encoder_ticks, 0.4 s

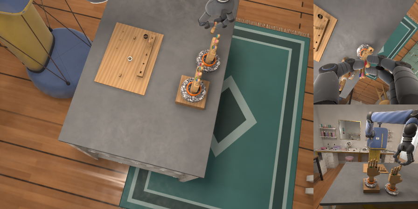R joints 109 9 -121 58 -75 27 113, 1003 -87 1078, 5 -3 -100, 90 42 3, 1, tips 0 -13 158, 15 11 160, -15 9 159. Torso joints 729. Base. Camera 884 -808 2147, -5 29 -96, 98 20 1
3289,2153,666,2709,1197,2360,3332,1,0,-13,158,15,11,160,-15,9,159,729,0,0,2048

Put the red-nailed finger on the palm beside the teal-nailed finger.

3259,2085,620,2541,1187,2414,3241,0,0,-11,157,15,7,158,-15,8,159,729,0,0,2048
